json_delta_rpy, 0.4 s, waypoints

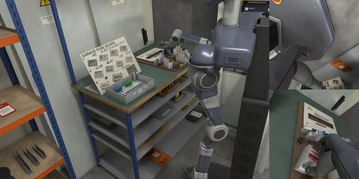R 515 -487 936, 0 -1 -100, 77 -64 0, 38, tips 15 11 125, 15 83 126, 6 44 74, -10 40 66, -21 39 60. L 171 92 433, 72 -58 -38, 49 5 87, 96, tips 15 12 123, 21 -106 124, 4 -106 125, -13 -107 122, -28 -104 102. Base. Camera -106 1014 1616, 47 -73 -50, -87 -49 -10

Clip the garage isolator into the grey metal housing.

{"right": {"position": {"x": 0.2, "y": 0.1, "z": -2.3}, "grip": 0.31, "thumb": {"thumb_x": 0.0, "thumb_y": 6.0, "thumb_z": 0.0}, "index": {"index_x": 0.0, "index_y": -5.0, "index_z": 0.0}, "middle": {"middle_x": 0.0, "middle_y": 0.0, "middle_z": 0.1}, "ring": {"ring_x": 0.0, "ring_y": 0.1, "ring_z": 0.1}, "little": {"little_x": 0.2, "little_y": 0.0, "little_z": 0.1}}, "left": {"position": {"x": -0.1, "y": 0.0, "z": 0.1}, "rotation": {"roll": -0.1, "pitch": -0.1, "yaw": 0.0}}}
